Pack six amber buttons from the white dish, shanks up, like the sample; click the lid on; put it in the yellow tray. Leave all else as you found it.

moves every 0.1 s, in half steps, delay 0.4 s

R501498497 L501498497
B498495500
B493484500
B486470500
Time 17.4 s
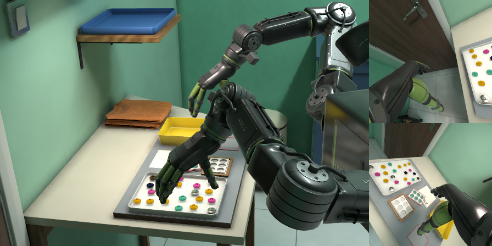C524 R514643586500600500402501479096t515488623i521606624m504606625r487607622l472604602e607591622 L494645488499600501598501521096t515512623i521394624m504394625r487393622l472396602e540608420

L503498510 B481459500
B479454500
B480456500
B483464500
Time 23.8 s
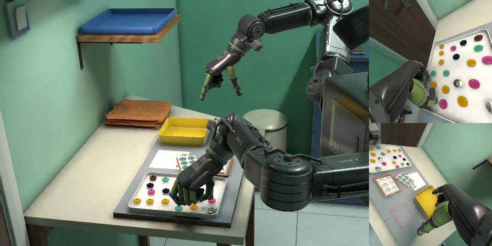C524 R521643615500600500402501479072t515488623i515605624m506543574r490540566l479539560e613591651 L496677520496600498593504536017t517476607i517430608m506456575r490460566l479461560e541625455

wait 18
L502508499
L504514503
L502510504
hold
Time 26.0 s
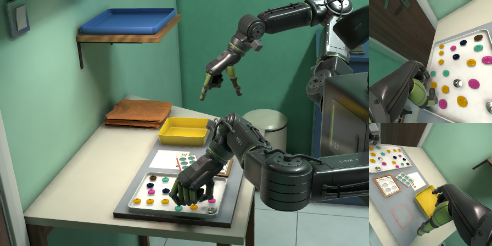C524 R521643615500600500402501479072t515488623i515605624m506543574r490540566l479539560e613591651 L496677520496600498593504536017t517476607i517430608m506456575r490460566l479461560e541625456

hold
L501500497
hold
hold
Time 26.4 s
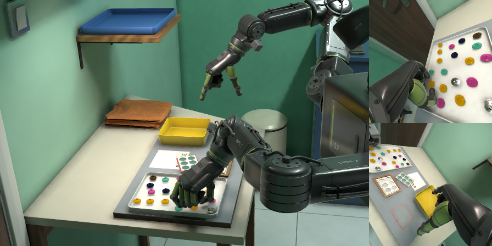C524 R521643615500600500402501479072t515488623i515605624m506543574r490540566l479539560e613591651 L496679520496600498593504536017t517476607i517430608m506456575r490460566l479461560e540626456

hold
L501498497
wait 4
L501504497t500495500i500505500
L501508497
L501506497i500505500
Li501505500
Li501505500
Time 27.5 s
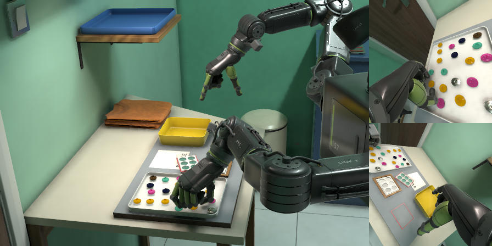C524 R521643615500600500402501479072t515488623i515605624m506543574r490540566l479539560e613591651 L496679520496600498593504536017t517476607i517430608m506456575r490460566l479461560e540626456

Lt501498500i501505500
Lt500497500i500505500
Lt500499499i500501499
Lt500498498i500503498m500500498r500500498l500500499
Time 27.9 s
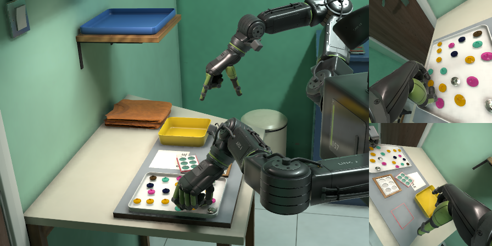C524 R521643615500600500402501479072t515488623i515605624m506543574r490540566l479539560e613591651 L496681520496600498593505536010t517471607i517435608m506456575r490460566l479461560e541627456

L500496500m500500497r500500497l500500497
L504478507500506500500t501497498i501505498m500500497r500500497
L511460522500514500500m500500497r500500497l501499497e500472509
L523468556500524500500t500497499m500500497r500500497e495474529
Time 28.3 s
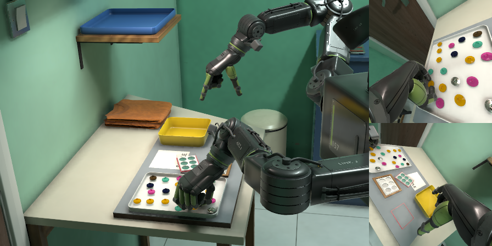C524 R521643615500600500402501479072t515488623i515605624m506543574r490540566l479539560e613591651 L496680520496600498593505536007t517470607i518440609m506456575r490460566l479461560e541627456

L535486588500532500500m500500497r500500497l501499498
L542496602500538500500
L542498604500538500500t499497498m500500497r500499498l500500498
L542498602502538499500
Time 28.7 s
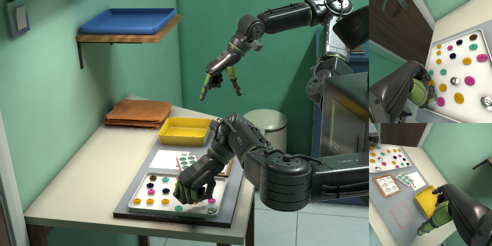C524 R521643615501600500402501479072t515488623i515605624m506543574r490540566l479539560e613591651 L497676522496600499595504531006t518469607i518439608m506456571r490460563l479460556e541624456

L542498602502538499500e495496567
L543498601503536501500r500499499
L541500596501534502500
L528516571500528500500
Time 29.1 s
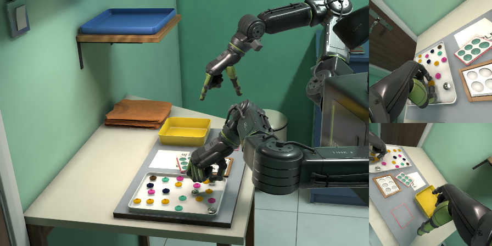C524 R521643615500600500402501479072t515488623i515605624m506543574r490540566l479539560e613591651 L505675543496600499600505505006t518469607i518440608m506456568r490460560l479459554e538623469

L515530539502520499500e499532525
L507524514e498530505
hold
hold
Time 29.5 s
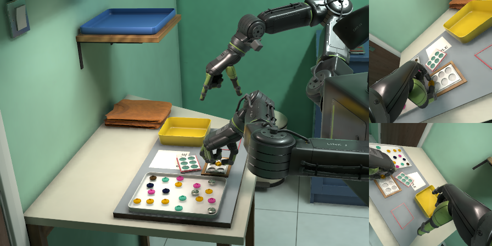C524 R521643615500600500402501479072t515488623i515605624m506543574r490540566l479539560e613591651 L515675566495600500597505478006t518469607i518440608m506456566r490459559l479460553e538623483

hold
hold
hold
hold
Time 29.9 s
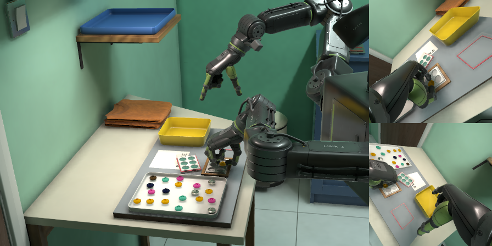C524 R521643615500600500402501479072t515488623i515605624m506543574r490540566l479539560e613591651 L517679571496600501595504469006t518469607i518440608m506456566r490459559l479460553e538628486

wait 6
L496502497
L496504496
L497502495
hold
hold
L499500498
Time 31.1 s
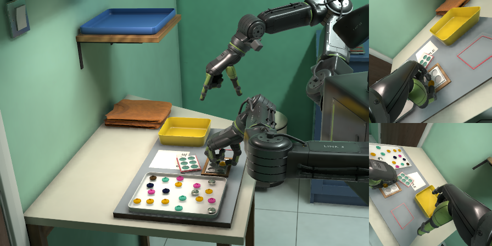C524 R521643615500600500402500479072t515488623i515605624m506543574r490540566l479539560e613591651 L517679571496600502595505469006t518469607i518440608m506456566r490459559l479460553e538628486

hold
Lt499498499i500503499
Lt500499500i500501500
Lt500502500i500498500
Lt500505500i500496500
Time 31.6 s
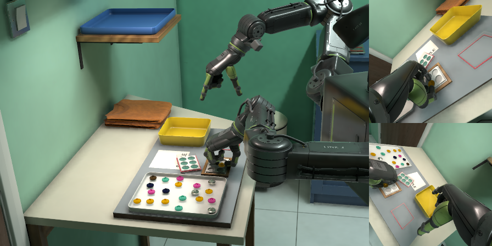C524 R521643615500600500402500479072t515488623i515605624m506543574r490540566l479539560e613591651 L516680571496600502595505469006t518469607i518439608m506456566r490459559l479460553e538628486

Lt499509501i499491500m500500502r500500502l500500501
Lt499509501i499492499m500500505l500501504
Lt499507500m500500506
Lt500501499m500500505r500500502l500501504
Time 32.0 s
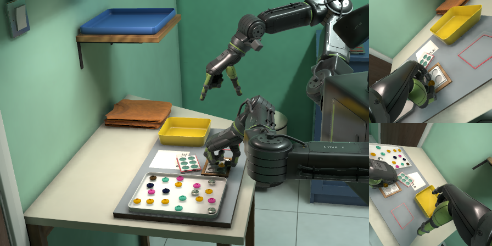C524 R521643615500600500402500479072t515488623i515605624m506543574r490540566l479539560e613591651 L516680571496600501595504469008t518470607i518439609m506456566r490459559l479460553e538628486

Lt500497499m500500503
Li500501500r500500502
L495490494m500500501r499500502l501500501
L488476484500502500500t500499500
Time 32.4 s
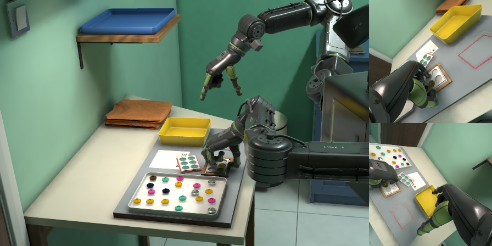C524 R521643615500600500402500479072t515488623i515605624m506543574r490540566l479539560e613591651 L516680571496600501595504469022t517480607i517430608m506456572r490459561l478461557e538628486

L472472465500504500500r500500502
L448484441500504500500
L432494422500504500500
L428500417500506500500r500501501e506500426
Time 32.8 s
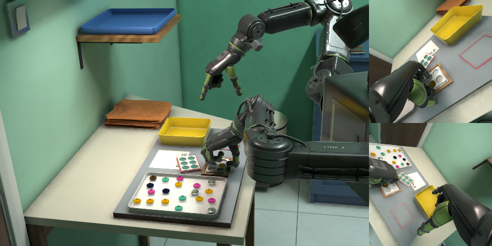C524 R521643615500600500402500479072t515488623i515605624m506543574r490540566l479539560e613591651 L515679570496600501595504469018t517476607i517431608m506457574r490459563l479461559e537628485

L428500417500506500500
L429500419500506500500r500501501
L429500419
L431500418502504499500
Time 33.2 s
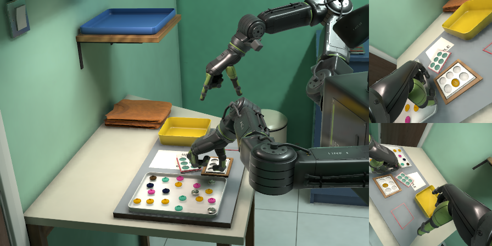C524 R521643615500600500402501479072t515488623i515605624m506543574r490540566l479539560e613591651 L504676557496600501594504466017t517476607i517431608m506457574r490459565l479461559e537627473

L435502423502506499500e514506455
L446508435e511504468
L463512456498502501500
L483514479
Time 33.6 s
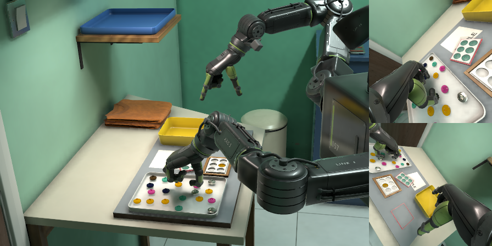C524 R521643615500600500402501479072t515488623i515605624m506543574r490540566l479539560e613591651 L488676539496600501593504462017t517476607i517431608m506457574r490460566l479461559e540628459

L497512495
L500504500501500502500
hold
L502498499
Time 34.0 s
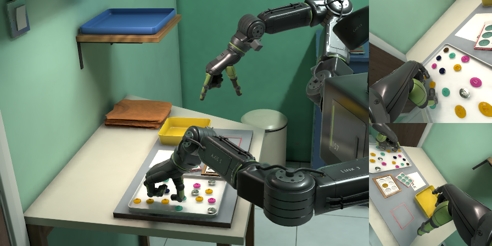C524 R521643615500600500402501479072t515488623i515605624m506543574r490540566l479539560e613592651 L477678527496600501591504460017t517476607i517431608m506457574r490460566l479461559e542630452

hold
hold
hold
hold
L502498499
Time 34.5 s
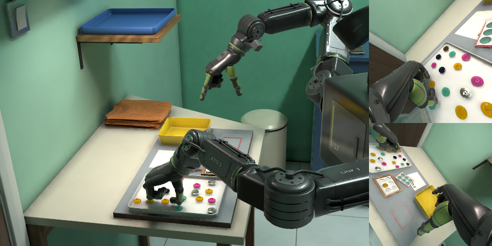C524 R521643615500600500402501479072t515488623i515605624m506543574r490540566l479539560e613592651 L477679528496600502591505460017t517476607i517431608m506457574r490460566l479461559e542631452

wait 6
L502502499t501495500i501505500
L502506499
L502506499i501505500
Lt500498500i500505500
Li500505500
L502498499t500498500i500505500
Lt500497500i500505500
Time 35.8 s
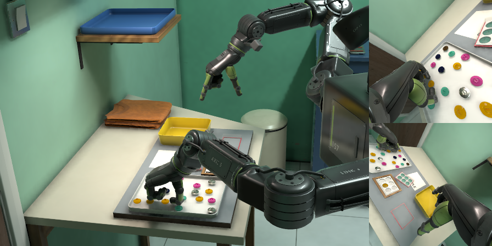C524 R521643615500600500402501479072t515488623i515605624m506543574r490540566l479539560e613592651 L477680528496600502591505460012t517472607i518435608m506457574r490460566l479461559e542632452

Lt500499499i500501499
Lt501497498i501503498m500500497r500500497l500500498
L502496499
L504478504t500496498i501505498m500500497r500500497l500500497
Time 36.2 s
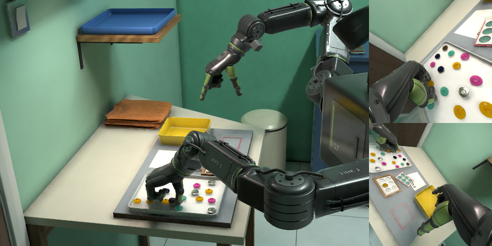C524 R521643615500600500402501479072t515488623i515605624m506543574r490540566l479539560e613592651 L478681528496600502591505460007t517470607i518440608m506457574r490460566l479461559e542632452

L512462514m500500497r500500497
L531468545m500500497r500500497l501499498
L549484572m500500497r500500497l501499498
L556494586e486486554
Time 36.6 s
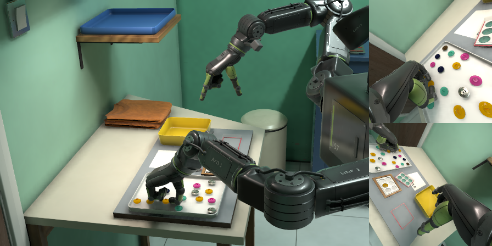C524 R521643615500600500402501479072t515488623i515605624m506543574r490540566l479539560e613592651 L478680528496600502591505460006t518469607i518439608m506456572r490460564l479461558e542632452

Re500498500 L559498587m500499498r500499498l500499498
L560498584
L558496585
L558500585t499498499m500500499r499499499
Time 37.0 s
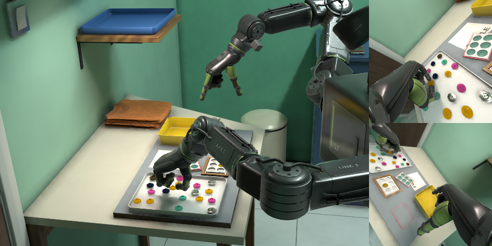C524 R521643615500600500402501479072t515488623i515605624m506543574r490540566l479539560e613592651 L484675537496600502591505460006t518469607i518439609m506456568r490460560l479460555e540628457

L559498587
L558496585
L555500580
L538518555
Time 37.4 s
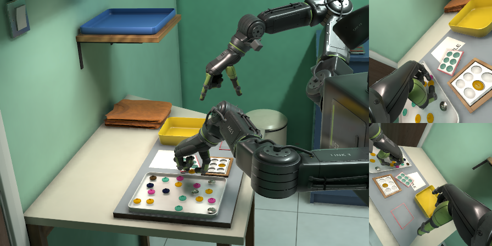C524 R521643615500600500402501479072t515488623i515605624m506543574r490540566l479539560e613591651 L497675556496600502591505460007t518469607i518439609m506455566r491459559l479459553e538626470

L520534528
L506526508
hold
hold
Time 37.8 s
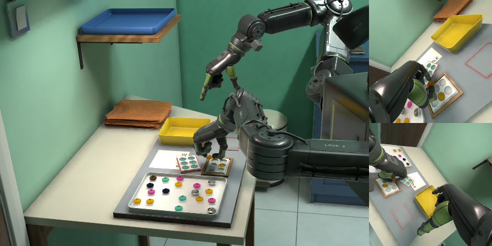C524 R521643615500600500402501479072t515488623i515605624m506543574r490540566l479539560e613591651 L509675575496600502591504460007t518469607i518439609m506456565r490459558l479459553e538626487

hold
hold
hold
hold
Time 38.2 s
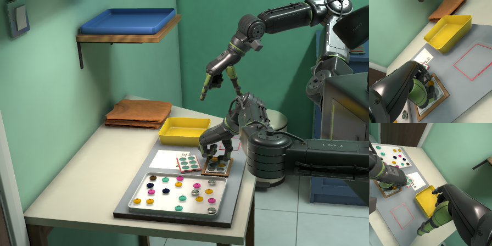C524 R521643615500600500402501479072t515488623i515605624m506543574r490540566l479539560e613591651 L512680579496600502591505460007t518469607i518439609m506456565r490459558l479459553e538629491

L498500496i501504498
Lt500499499i500502499
L498500496t500501500i500499500
L498498496t500504500i500497500
L493484490500504500500t500506500i500494500e499488489
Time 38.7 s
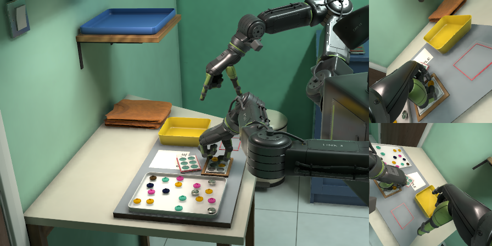C524 R521643615500600500402500479072t515488623i515605624m506543574r490540566l479539560e613591651 L512680579496600502591504460007t518469607i518439609m506456565r490459558l479459553e538629491

L482470478500510500500t499506501i499492500m500501504r500501503l500501502e497482477
L461476452500516500500t499503499i499494499m500500506r500502503l500500503e496488446
L443492430500522500500t499501499i499497499m500500506r500501506l500501503e496504424
L431496420502524499500m500500505l500500503e499512420
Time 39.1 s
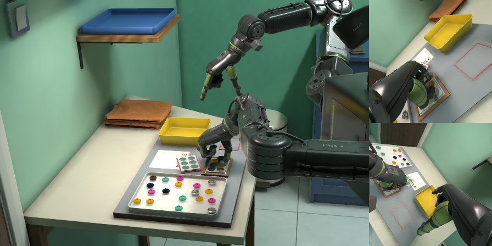C524 R521643615500600500402500479072t515488623i515605624m506543574r490540566l479539560e613591651 L511680579496600502591504459010t518472607i518437609m506456565r490459558l479459553e538629491

L431500418502526499500e503512425
L431500420500526500500r500500502l500500502
L432500422500526500500
L432500422500526500500
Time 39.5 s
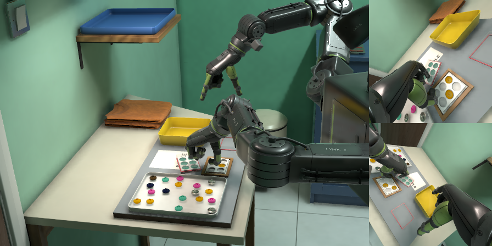C524 R521643615500600500402500479072t515488623i515605624m506543574r490540566l479539560e613591651 L502676567496600502585505447018t517476606i517430608m506456572r490460563l478460556e537627480

L431500420500526500500
L433500419500526500500l501501501
L435500423500526500500
L445506434500522500500
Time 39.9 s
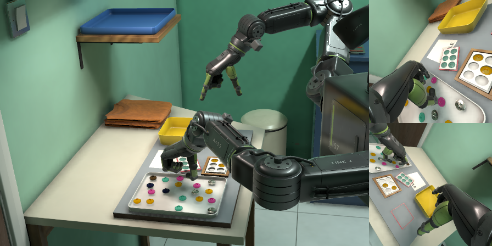C524 R521643615500600500402501479072t515488623i515605624m506543574r490540566l479539560e613591651 L486676550497600503573504432017t517476606i517430608m506456574r490460566l478460558e538630465

L459510449501518502500
L477514471
L493512490
L502506499
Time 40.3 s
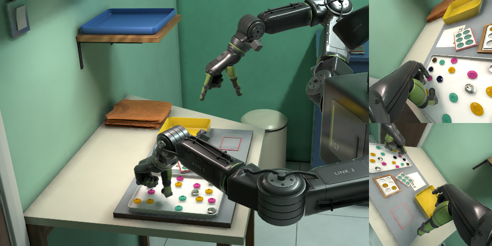C524 R521643615500600500402501479072t515488623i515605624m506543574r490540566l479539560e613591651 L472676533498600504559504420017t517476606i517430608m506456574r490460566l479461559e539635460

hold
hold
hold
hold
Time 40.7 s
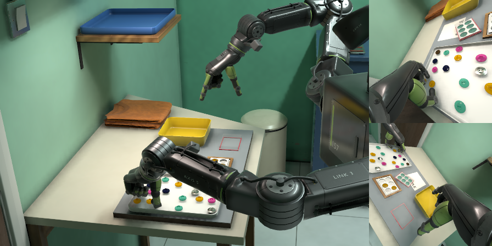C524 R521643615500600500402501479072t515488623i515605624m506543574r490540566l479539560e613591651 L467679528498600504554505416017t517476606i517430608m506456574r490460566l479461559e539638461

hold
L502504499t501495500i501505500
L504508498
L504506498i500505500
Li500505500
Lt500499500i501505500
Lt500498500i501505500
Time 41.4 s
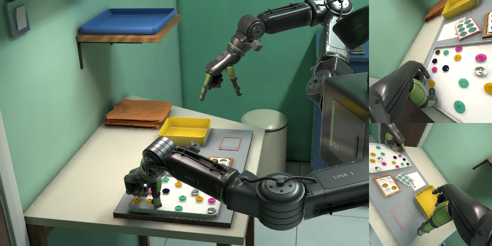C524 R521643615501600500402501479072t515488623i515605624m506543574r490540566l479539560e613591651 L467680529497600504555505416016t517475606i517431608m506456574r490460566l479461559e539639461

Lt500497500i501505500
Lt500500499i500501500
Lt500498499i500503498m500500499r500499499l500500499
L502496499t500497498m500500497r500500497l500500497
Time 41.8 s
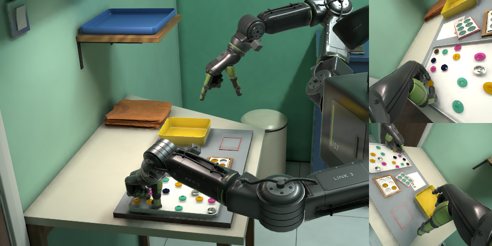C524 R521643615501600500402501479072t515488623i515605624m506543574r490540566l479539560e613591651 L468681528497600504554505416009t518471606i518437608m506456574r490460566l479461559e539639460

L506478504t500496499i500504498e496484502
L513460513i501505498m500500497r500500497l501499497e499472498
L537466538m500500497r500500497e497474499
L562486563m500500497r500500497l500499498
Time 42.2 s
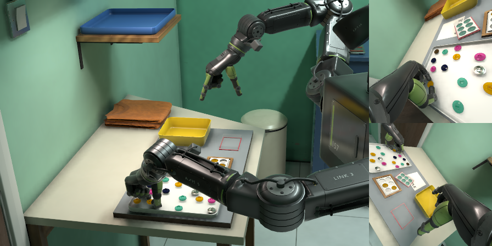C524 R521643615500600500402501479072t515488623i515605624m506543574r490540566l479539560e613591651 L468681528497600504555505416007t518470606i518440608m506456574r490460566l479461559e539639460

L574496573
L575496575m500500497r500499498l500499498
L572496574
L572498574
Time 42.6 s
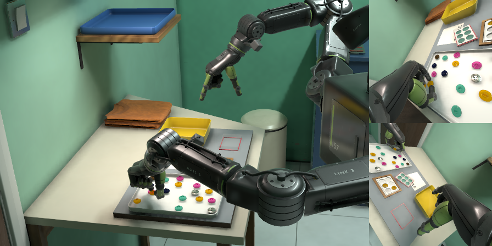C524 R521643615501600500402501479072t515488623i515605624m506543574r490540566l479539560e613591651 L471675533497600504555505416006t518469607i518439609m507456570r490460562l479460555e539635460

L575498575r500499499e492484538
L575498575e494478541
L572498574500500500500e494482550
L568502569
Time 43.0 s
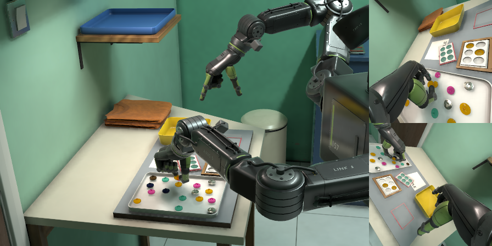C524 R521643615501600500402501479072t515488623i515605624m506543574r490540566l479539560e613591651 L487674549497600504554505416006t518469607i518439609m507456566r490460559l478459553e539633462

L548516548
L525534523
L510526506
hold
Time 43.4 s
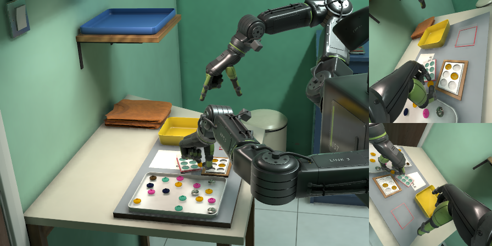C524 R521643615501600500402501479072t515488623i515605624m506543574r490540566l479539560e613592651 L504675566497600504554505416006t518469607i518439609m507456566r490459558l479459553e538629470

hold
hold
hold
hold
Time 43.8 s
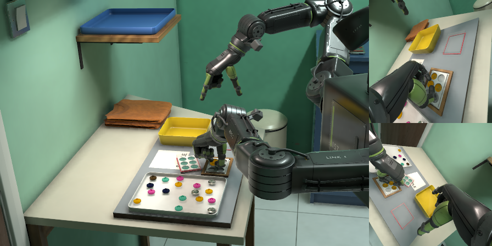C524 R521643615500600500402501479072t515488623i515605624m506543574r490540566l479539560e613592651 L511680573498600504554504416006t518469607i518439609m507456566r490459558l479459553e537631475

hold
Lt500498499i501504498
Lt500499500i500501500
Lt500501500i500499500
Lt500504501i500496500
Lt499506501i499493499
Lt499506500i499492499m500500504r500500503l500501502
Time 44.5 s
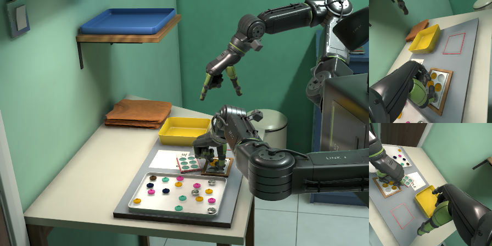C524 R521643615500600500402501479072t515488623i515605624m506543574r490540566l479539560e613592651 L511680573498600504554505416006t518469607i518439609m507456566r490459558l479459553e537632475

Lt499505500m500500506r500500504l499500503
Lt500503499m500500506r500500504l500502505
Lt500501499m500500504r500500503
Lt500499499m500500503l501501503
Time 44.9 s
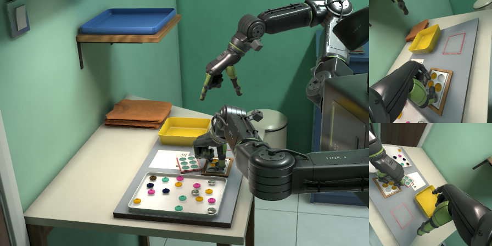C524 R521643615500600500402501479072t515488623i515605624m506543574r490540566l479539560e613592651 L511680573498600504554505416012t518472607i518435608m507456566r490459558l479459553e537632475

L500496496r500500502
L498482483500502500500t500499500
L495470462500504500500i500501500
L490478427500506500500r500501501
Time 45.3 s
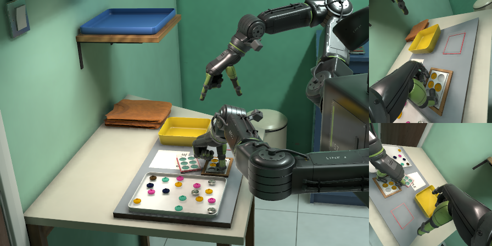C524 R521643615500600500402501479072t515488623i515605624m506543574r490540566l479539560e613592651 L511680573498600504554505416019t517477607i517430608m507456572r490459563l478461558e537632475

L488492399500508500500
L487500388500510500500e520508405
L487502393499510498500e525506412
L490508407499508498500e526506427
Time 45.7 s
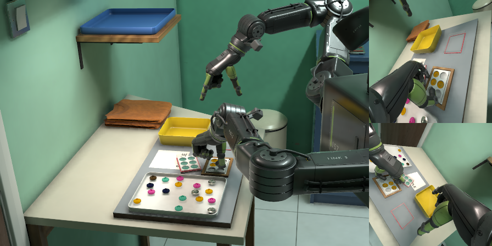C524 R521643615500600500402501479072t515488623i515605624m506543574r490540566l479539560e613592651 L510677569498600504553505415018t517476606i517430608m507456574r490459565l479461559e537630472

L492514430500506500500
L495512462
L499512489
L502508499
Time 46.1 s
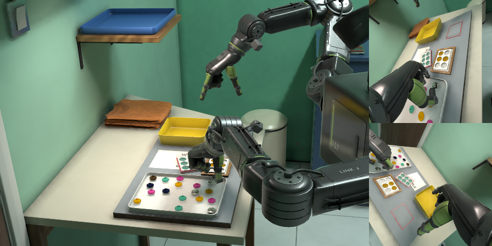C524 R521643615500600500402500479072t515488623i515605624m506543574r490540566l479539560e613591651 L507676546497600504547505412017t517476606i517431608m507456574r490460566l479461559e542631451

hold
hold
hold
hold
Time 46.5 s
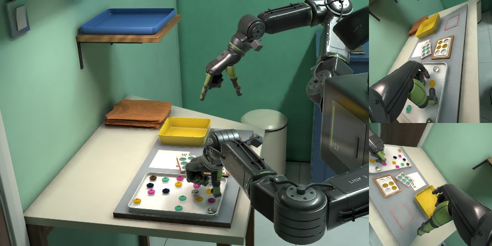C524 R521643615500600500402501479072t515488623i515605624m506543574r490540566l479539560e613592651 L506679537497600504545505411017t517476606i517431608m507456574r490460566l479461559e545634444

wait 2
L500504500t500495500i500505500
L500508500
L500506500i500505500
Li500505500
Lt500499500i500505500
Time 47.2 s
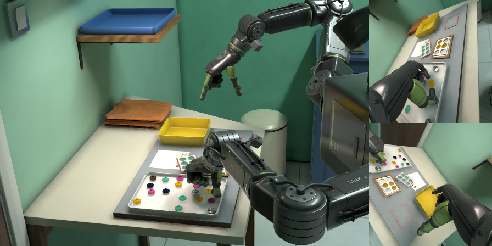C524 R521643615500600500402501479072t515488623i515605624m506543574r490540566l479539560e613592651 L506679537497600504545505411017t517475606i517431608m507456574r490460566l479461559e545634444

Lt501498500i501505500
Lt501497500i501505500
Lt500500499i500501499
Lt500497498i500503497m500500498r500500498l500500498
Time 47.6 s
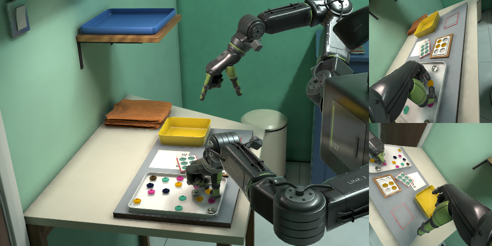C524 R521643615500600500402501479072t515488623i515605624m506543574r490540566l479539560e613591651 L506681538498600504545504411008t517470606i518438608m507456574r490460566l479461559e545635444

L502498499m500500497r500500497
L504478507t500496498i501505498m500500497l501500497
L506460521500498500500m500500497r500500497
L517468556500494500500m500500497r500500497l501499498
